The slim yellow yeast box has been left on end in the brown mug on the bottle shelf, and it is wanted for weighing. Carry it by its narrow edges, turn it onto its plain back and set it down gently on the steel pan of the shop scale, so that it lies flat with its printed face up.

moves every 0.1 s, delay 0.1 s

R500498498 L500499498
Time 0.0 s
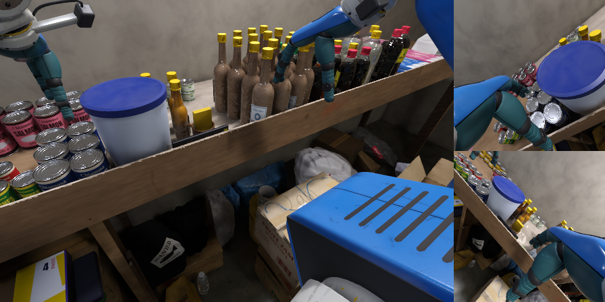C539 R536540356500600500437500577096t515488623i521606624m504606625e607546311 L422544347500600500564500423096t515512623i521394624m504394625e397523258 E460539

Rm500498500
Ri498500500m500481499
Ri496500500m500456485 L500498498
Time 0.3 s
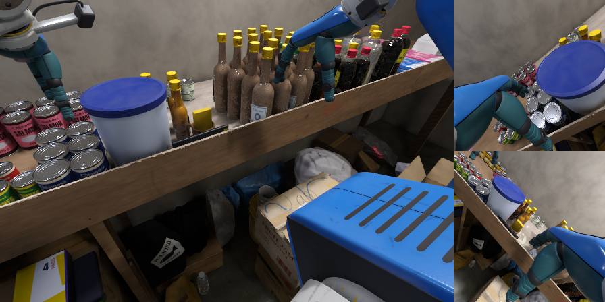C539 R536540356500600500437500577096t515488623i521606624m504605625e607546311 L422544347500600500564500423096t515512623i521394624m504394625e397523258 E460539

Ri495500500m501444462
Ri496500500m502456456
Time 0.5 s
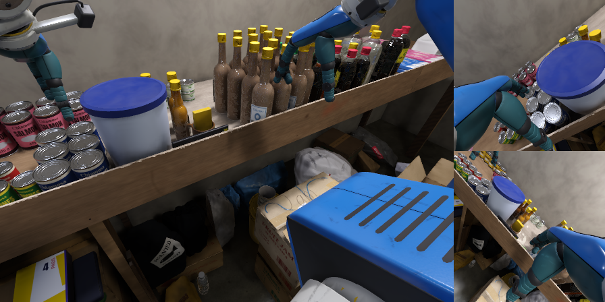C539 R536540356500600500437500577087t515488623i519605624m504575619e607546311 L422544347500600500564500423096t515512623i521394624m504394625e397523258 E460539

Rm502480467
Rm501495485
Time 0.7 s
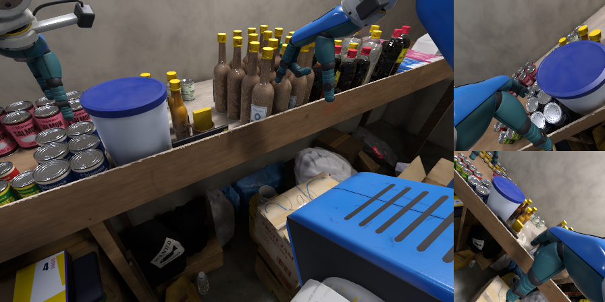C539 R536540356500600500437500577074t515488623i517605624m505549593e607546311 L422544347500600500564500423096t515512623i521394624m504394625e397523258 E460539

Rm501498493
Rt500501501i500498501m500500495
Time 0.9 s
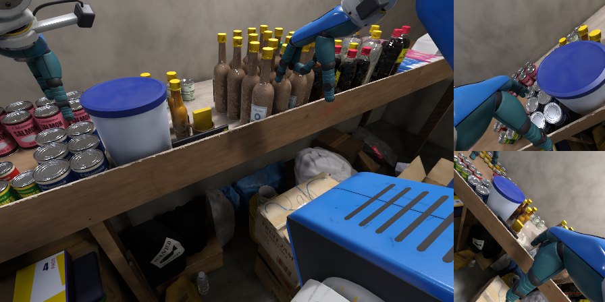C539 R536540356500600500437500577072t515488623i516605624m506544579e607546311 L422544347500600500564500423096t515512623i521394624m504394625e397523258 E460539

R496500499502497500500t500511501i500490501
R491503501505493499500i500491501
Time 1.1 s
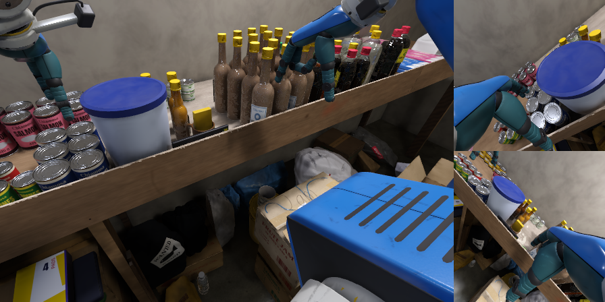C539 R535540356500600500436500577071t515488623i516604624m506543575e607546311 L422544347500600500564500423096t515512623i521394624m504394625e397523258 E460539

R486506503507489499500t500508502i500495501m500500499
R483508504509486499500t500518503i500486503m500500497
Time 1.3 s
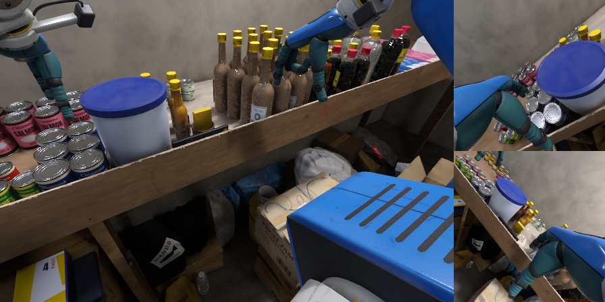C539 R533541357501600504432497573059t515496624i516596625m506544574e607546311 L422544347500600500564500423096t515512623i521394624m504394625e397523258 E460539

R482508504510485499500t500499500i500498500m500499500
R481509504510484499500m500500501
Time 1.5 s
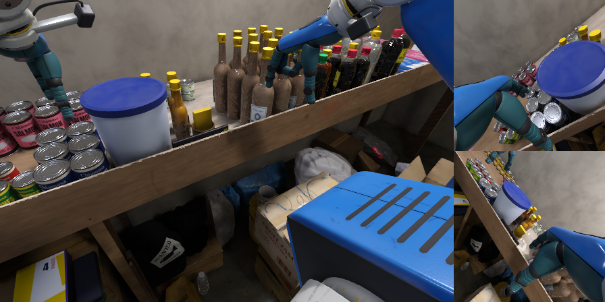C539 R530543358501599510424494565048t515504627i516591627m506544573e607547311 L422544347500600500564500423096t515512623i521394624m504394625e397523258 E460539

R482509504510484499500t500491497
R482509504510484499500t500501500i500498500
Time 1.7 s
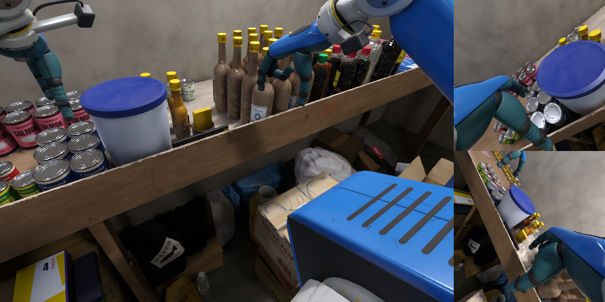C539 R526545360500599517417490556054t515499625i516593626m506543574e606548312 L422544347500600500564500423096t515512623i521394624m504394625e397523258 E460539

R481509504510484498500t500518501i500483501m500500497
R481509505510484498500t500501500i500501500m500500499
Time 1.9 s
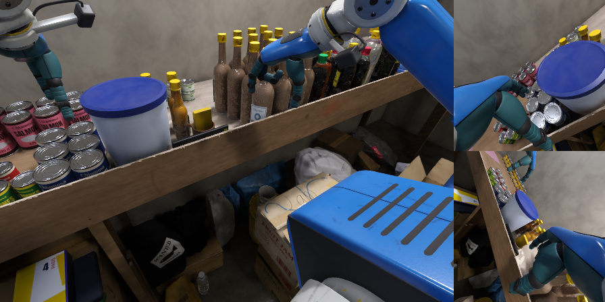C539 R522547361499597524412488545053t515499625i516592626m506544574e606549312 L422544347500600500564500423096t515512623i521394624m504394625e397523258 E460539

R481508505510484499500t500497499m500500501
R482508505510484499500m500500502
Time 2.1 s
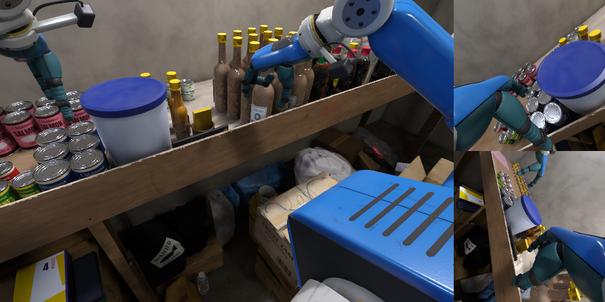C539 R518549363497595531407487534044t515506625i515587626m506544573e606549313 L422544347500600500564500423096t515512623i521394624m504394625e397523258 E460539

R482509505510484499500m500500501e499497501
R482509506510484499500
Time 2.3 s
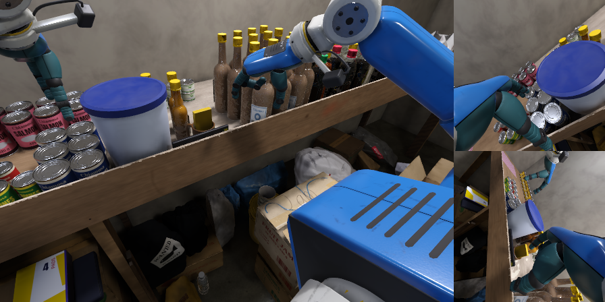C539 R514551365494593537403485522054t515500624i516594626m506544575e605549313 L422544347500600500564500423096t515512623i521394624m504394625e397523258 E460539

R482510506510484499500
R481509507510485499500
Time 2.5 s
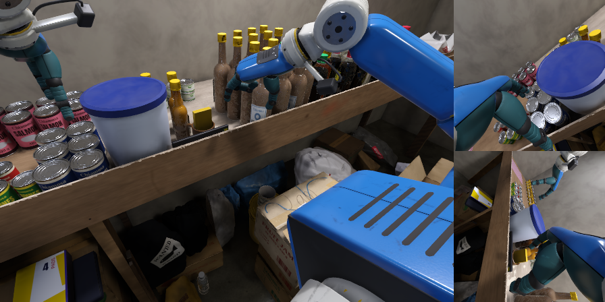C539 R510553367491590542401485509054t515499624i516594625m506544574e605548314 L422544347500600500564500423096t515512623i521394624m504394625e397523258 E460539

R481510508510485499500
R481510509510484499500
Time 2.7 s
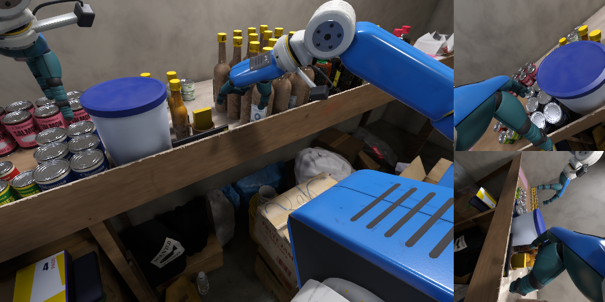C539 R506555369487587547401486498054t515499624i516594625m506544574e604547315 L422544347500600500564500423096t515512623i521394624m504394625e397523258 E460539

R481510511510484499500
R481510512510484499500
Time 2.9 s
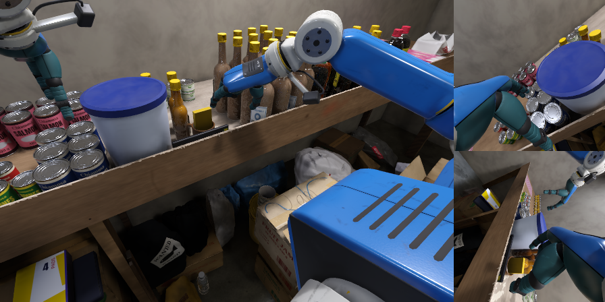C539 R502558371482584552402488485054t515499624i516594625m506544574e603546316 L422544347500600500564500423096t515512623i521394624m504394625e397523258 E460539

R481511513510484499500
R480511515510484498500
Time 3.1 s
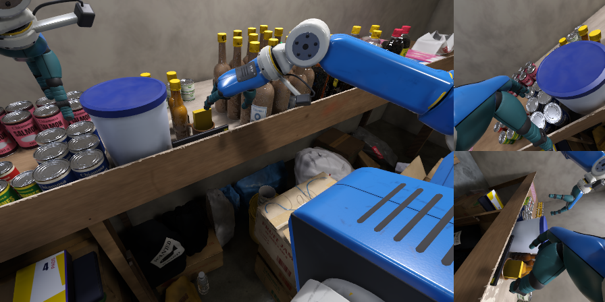C539 R498560374476580555404490473054t515499624i516594625m506544574e601543318 L422544347500600500564500423096t515512623i521394624m504394625e397523258 E460539

R481511516509485499500
R482510516508486499500e482463508
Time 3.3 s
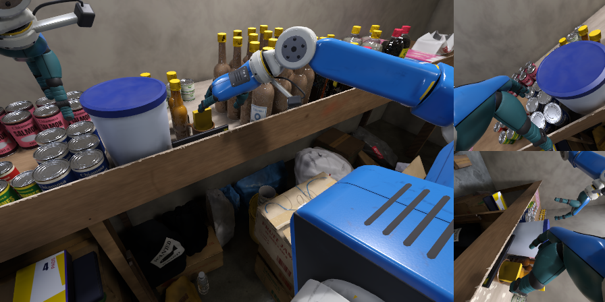C539 R493563378471577557408494462054t515499624i516594625m506544574e599539320 L422544347500600500564500423096t515512623i521394624m504394625e397523258 E460539

R485509515507488499500e476444502
R489506516507491499500
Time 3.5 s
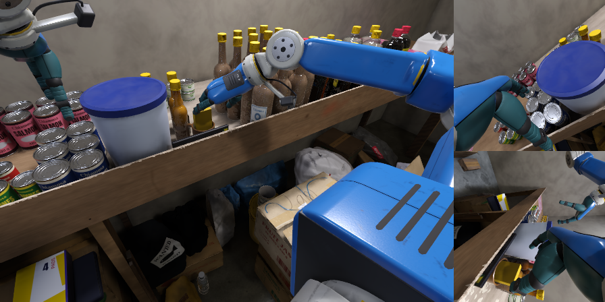C539 R490565380467575557411495455054t515499624i516594625m506544574e595533322 L422544347500600500564500423096t515512623i521394624m504394625e397523258 E460539

R491505513506493500500
R494501506
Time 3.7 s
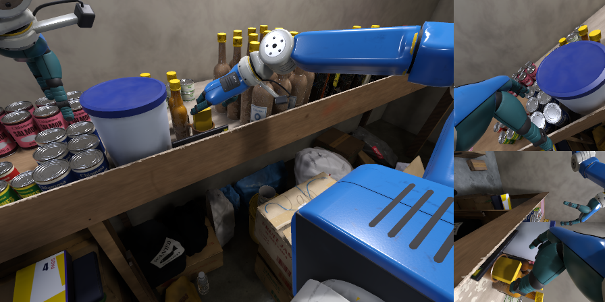C539 R487567385463572559415499448054t515499624i516594625m506544574e589519321 L422544346500600500564500423096t515512623i521394624m504394625e397523258 E460539

hold
R500498498
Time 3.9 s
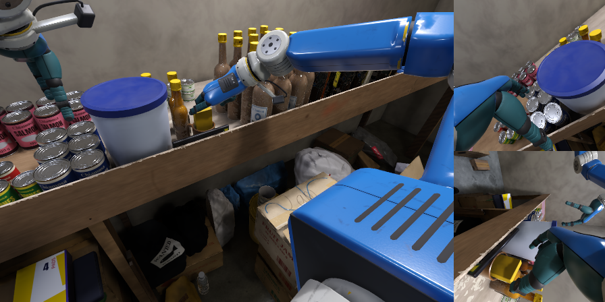C539 R487568387462571559416500446054t515499624i516594625m506544574e586515322 L422544346500600500564500423096t515512623i521394624m504394625e398523258 E460539

hold
hold
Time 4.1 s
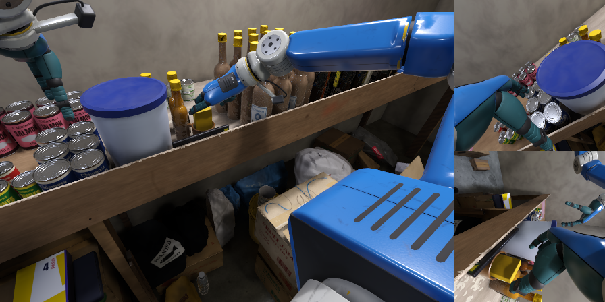C539 R486568387462571559416500446054t515499624i516594625m506544574e586515322 L422544347500600500564500423096t515512623i521394624m504394625e398523258 E460539

hold
hold
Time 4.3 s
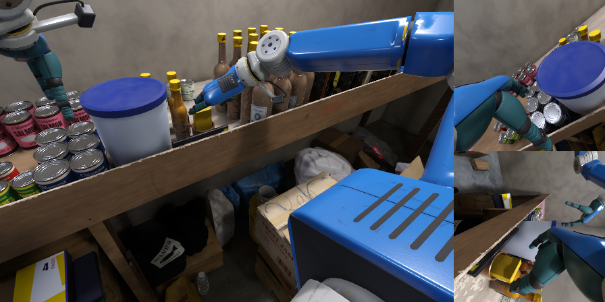C539 R486568387461571559416500446054t515499624i516594625m506544574e585515322 L422544347500600500564500423096t515512623i521394624m504394625e397523258 E460539

hold
R501496496
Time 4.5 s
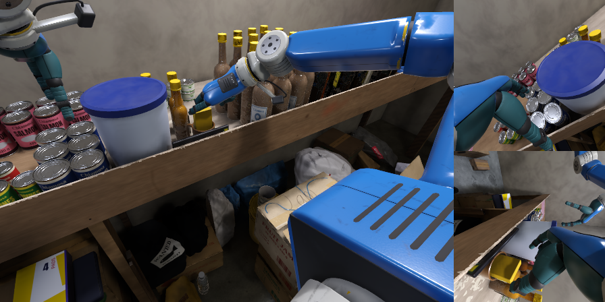C539 R486568387461571559416500446054t515499624i516594625m506544574e586515322 L422544347500600500564500423096t515512623i521394624m504394625e398523258 E460539

R501496495
hold
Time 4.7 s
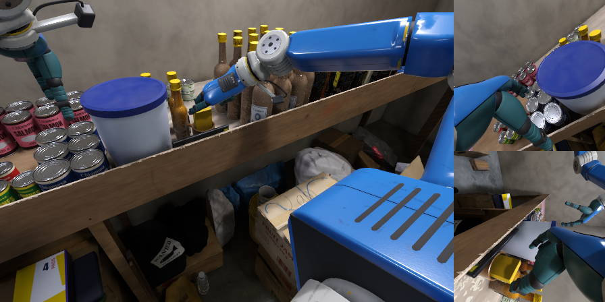C539 R486567386461571559416500446054t515499624i516594625m506544574e586515322 L422544347500600500564500423096t515512623i521394624m504394625e398523258 E460539

hold
hold
R496505504500502500500t500506500i500495500
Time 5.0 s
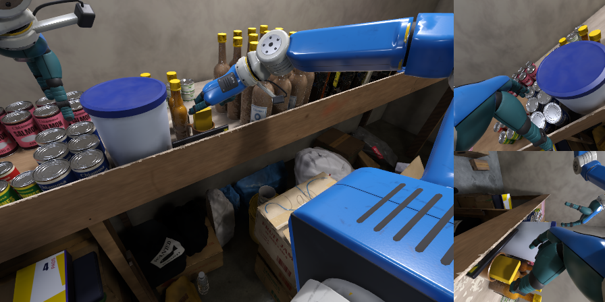C539 R486567386461571559416500446054t515499624i516594625m506544574e586516322 L422544347500600500564500423096t515512623i521394624m504394625e397523258 E460539

R492513510500504500500
R489518514500504499500
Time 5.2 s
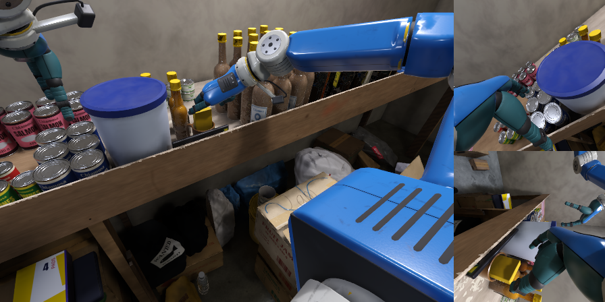C539 R486568387462571560415500447053t515500624i516593625m506544574e585515322 L422544347500600500564500423096t515512623i521394624m504394625e397523258 E460539

R489518514501503500500t500503500i500497500
R491515512t500509500i500491500m500500498
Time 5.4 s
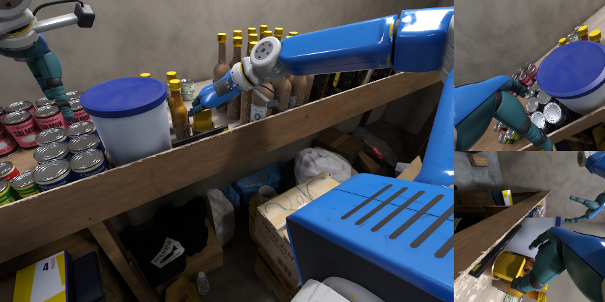C539 R483572390464571561414500449047t515505624i516590625m506544574e580513325 L422544347500600500564500423096t515512623i521394624m504394625e397523258 E460539

R495511509500501500500t500501500i500499500m500500499
R498505504t500499500m500500501
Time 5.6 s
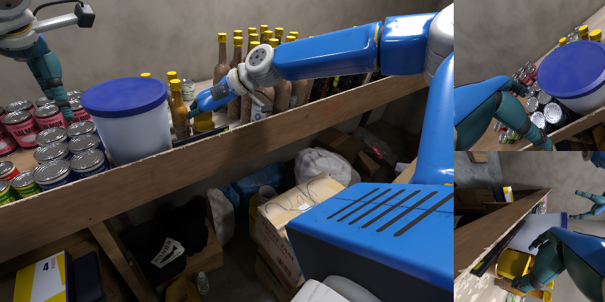C539 R482576393465571561413500450044t515507624i516587626m506544574e578515327 L422544347500600500564500423096t515512623i521394624m504394625e398523258 E460539

Rt500496500m500500501
hold
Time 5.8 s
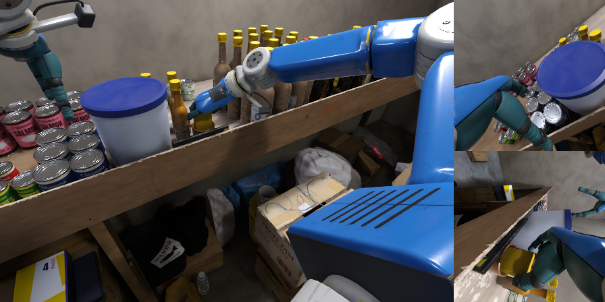C539 R481578395465571561413500451042t515508624i516586626m506544574e577516328 L422544346500600500564500423096t515512623i521394624m504394625e398523258 E460539

Rt500506500i500494500
Rt500512500i500488500
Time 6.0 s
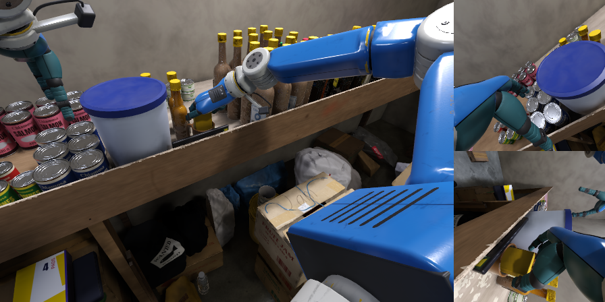C539 R481578395465571561413500451045t515506624i516588625m506544574e577516328 L422544346500600500564500423096t515512623i521394624m504394625e398523258 E460539

Rt500512500
Rt500511500i500490500
